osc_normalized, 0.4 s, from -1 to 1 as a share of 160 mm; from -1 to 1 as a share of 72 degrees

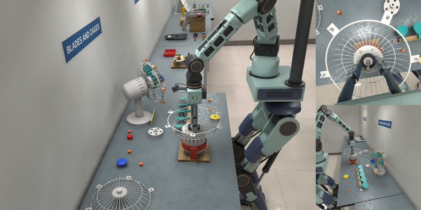R 383 329 158, 0 0 -100, 5 -100 0, 48. Base. Camera 376 1495 863, 12 -88 -46, -99 -10 -6

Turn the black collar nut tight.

[-0.001, 0.000, -0.002, 0.000, 0.000, -0.640, 0.43, 0.000, 0.000, 0.000]
